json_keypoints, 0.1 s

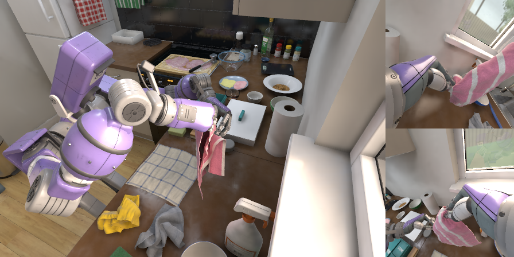R 609 -72 402, 0 71 -71, 100 0 0, 0, tips 16 41 125, 22 51 126, 4 46 125, -13 46 122. L 620 42 242, 0 -87 -50, -100 0 0, 0, tips 11 -45 124, 21 -48 125, 1 -54 127, -13 -48 122. Base. Camera 723 -506 754, -24 71 -66, 96 29 -5
{"right": {"points": [609.0, -156.8, 486.9, 599.3, -71.8, 402.1, 619.3, -71.8, 402.2], "thumb": [15.9, 41.0, 124.6], "index": [22.1, 51.2, 126.0], "middle": [3.7, 46.4, 124.9], "ring": [-12.6, 46.5, 121.9]}, "left": {"points": [620.2, 146.1, 301.6, 610.1, 42.1, 241.7, 630.1, 42.2, 241.6], "thumb": [10.5, -44.9, 123.9], "index": [20.7, -48.4, 125.0], "middle": [0.9, -53.7, 127.3], "ring": [-12.7, -48.4, 121.7]}, "base": [0.0, 0.0, 0.000]}

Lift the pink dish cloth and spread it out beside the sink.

{"right": {"points": [608.8, -156.9, 487.0, 599.1, -71.9, 402.2, 619.1, -71.9, 402.3], "thumb": [20.5, 79.5, 102.6], "index": [17.8, 25.5, 113.0], "middle": [5.4, 36.4, 118.7], "ring": [-12.6, 47.0, 121.9]}, "left": {"points": [620.2, 146.1, 301.6, 599.9, 42.2, 241.7, 640.3, 42.2, 241.5], "thumb": [14.5, -21.9, 123.9], "index": [20.7, -70.4, 126.0], "middle": [2.9, -69.7, 125.3], "ring": [-13.7, -75.4, 123.7]}}
